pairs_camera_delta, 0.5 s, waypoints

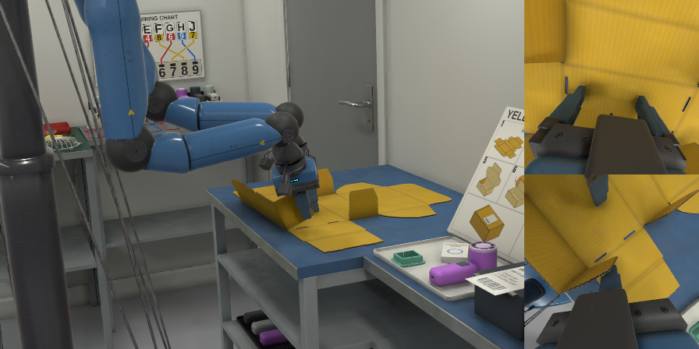R 99 84 1706, 27 80 54, 96 -21 -16, 0. L 105 72 1902, 19 94 28, 36 20 -91, 94. Base. Camera 534, -6 -97 -23

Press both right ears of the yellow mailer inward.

R: position x=+52 y=+0 z=-1 rotation rx=-5.8 ry=-3.1 rz=-3.6 grip=+38 | L: position x=-1 y=+10 z=+3 rotation rx=+0.8 ry=-0.2 rz=+0.5 grip=+1 | base forward=+0 left=+0 turn_left=+0.0
